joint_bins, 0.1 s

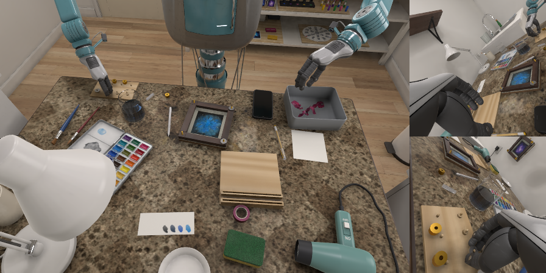R joints 70 85 -97 111 85 -21 -17, 405 -370 24, 0 0 -100, 79 61 0, 13, tips 15 32 124, 24 58 125, 6 61 125. L joints 28 85 -30 110 123 -35 -51, 473 325 186, 22 -26 -94, -61 71 -34, 36, tips 14 -21 124, 21 -72 126, 4 -72 125. Torso joints 268. Base. Camera 1071 98 672, -60 -8 -80, -12 99 0

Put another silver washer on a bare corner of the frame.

129 129 129 129 128 127 128 0 128 128 128 128 128 128 128 128 128 128 128 128 128 128 128 128 96 128 128 128 128 128 128 128 128 128 128 128 128 128
